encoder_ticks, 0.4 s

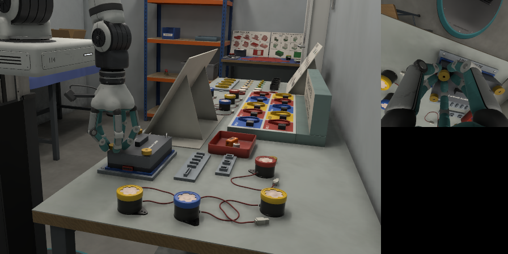R joints 21 25 140 0 15 -76, 368 -116 873, 0 0 -100, 57 82 0, 30, tips 0 -23 147, 22 -7 147, 13 19 147, -14 18 146, -22 -7 146. Torso joints 734. Base. Camera 758 -904 1168, -24 93 -28, 97 26 4
2283,2333,3639,2049,2217,1184,30,0,-23,147,22,-7,147,13,19,147,-14,18,146,-22,-7,146,734,0,0,2048

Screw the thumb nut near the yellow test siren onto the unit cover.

2284,2334,3639,2050,2218,605,29,0,-22,147,20,-7,147,12,17,147,-13,18,146,-22,-7,147,734,0,0,2048
